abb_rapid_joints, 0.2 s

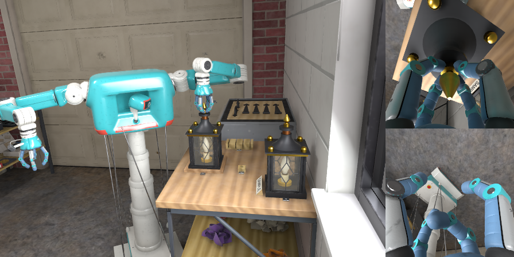R joints -4 84 3 123 -96 91 28, 304 -468 144, 1 1 -100, -100 -6 -1, 15, tips 0 -46 123, 30 0 123, 0 -17 79, -29 0 123. L joints 64 79 -37 129 -74 105 -159, 332 305 286, 0 0 -100, -69 72 0, 15, tips 0 16 122, 16 0 122, 0 -12 122, -12 0 122. Torso joints 525. Base. Camera 1678 -167 645, -91 28 -30, 31 95 -6
T_ROB_R: MoveAbsJ [-4.5,83.9,3.5,122.9,-95.7,91.5,27.6], vmax, fine, tool0;
T_ROB_R: g_MoveTo 15.4;
T_ROB_R: Set_thumb [0.0,-46.3,123.2];
T_ROB_R: Set_index [29.7,0.0,123.5];
T_ROB_R: Set_middle [0.0,-17.5,79.5];
T_ROB_R: Set_ring [-29.4,0.0,123.3];
T_ROB_L: MoveAbsJ [63.7,78.8,-37.2,129.2,-73.6,104.5,-159.1], vmax, fine, tool0;
T_ROB_L: g_MoveTo 14.8;
T_ROB_L: Set_thumb [0.0,16.0,122.1];
T_ROB_L: Set_index [16.5,0.0,122.4];
T_ROB_L: Set_middle [0.0,-12.2,121.9];
T_ROB_L: Set_ring [-12.0,0.0,121.7];
Set_torso [524.8];
Set_base [0.0,0.0,0.0];

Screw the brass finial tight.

T_ROB_R: MoveAbsJ [-4.8,83.9,3.7,123.0,-95.7,91.4,27.6], vmax, fine, tool0;
T_ROB_R: g_MoveTo 14.7;
T_ROB_R: Set_thumb [0.0,-46.7,122.6];
T_ROB_R: Set_index [29.9,0.0,123.4];
T_ROB_R: Set_middle [0.0,-17.6,79.4];
T_ROB_R: Set_ring [-29.5,0.0,123.2];
T_ROB_L: MoveAbsJ [63.5,78.4,-36.5,129.3,-73.4,105.1,-164.6], vmax, fine, tool0;
T_ROB_L: g_MoveTo 0.6;
T_ROB_L: Set_thumb [1.0,-11.0,103.2];
T_ROB_L: Set_index [-21.6,2.0,90.4];
T_ROB_L: Set_middle [3.0,19.9,94.9];
T_ROB_L: Set_ring [19.0,3.0,96.7];
